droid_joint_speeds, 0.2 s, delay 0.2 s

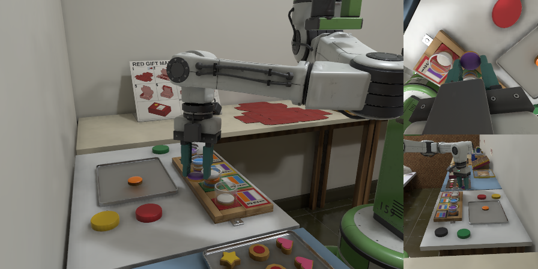R joints -81 80 90 115 -77 -94 -96, 695 163 86, 5 7 -100, 88 -47 1, 37. Torso joints 336. Base. Camera 811 800 372, -19 -94 -30, -98 20 -1

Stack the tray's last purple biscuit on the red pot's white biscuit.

[-0.27, -0.05, 0.11, 0.20, 0.12, 0.03, 0.06, 0.63, 0.000, 0.000, 0.000, 0.00]
